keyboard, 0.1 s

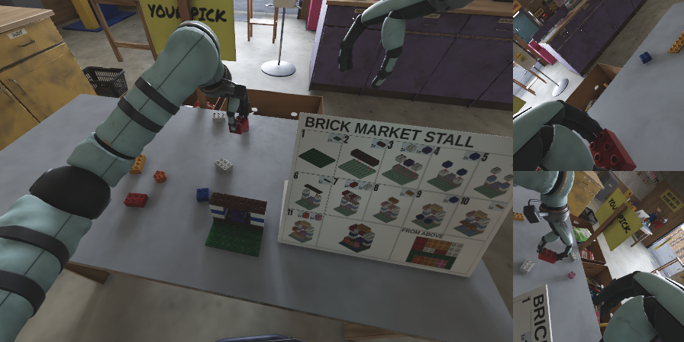R 168 147 334, 1 100 0, -49 0 87, 52, tips 13 7 104, 18 71 105, 3 71 105. L -37 312 425, 5 100 -8, -39 -5 -92, 42, tips 13 -12 105, 17 -66 105, 3 -66 105. Base. Camera 1272, 1 76 65, 100 -2 0

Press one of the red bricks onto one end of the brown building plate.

R> f1 w2 L> f1 w1 x15 B 0 0 0.1
